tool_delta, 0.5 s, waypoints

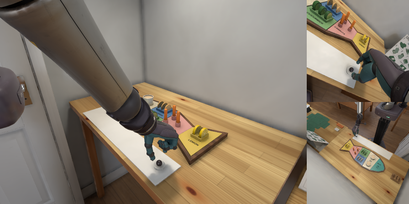R 10 350 406, 0 100 0, 77 0 63, 21, tips 15 22 125, 15 71 126, 6 44 74, -10 41 66, -21 39 60. Base. Camera 413, -1 40 91, 100 2 0

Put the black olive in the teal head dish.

R500500529500500500497t500504499i500496500m500500500r500500500l501500499
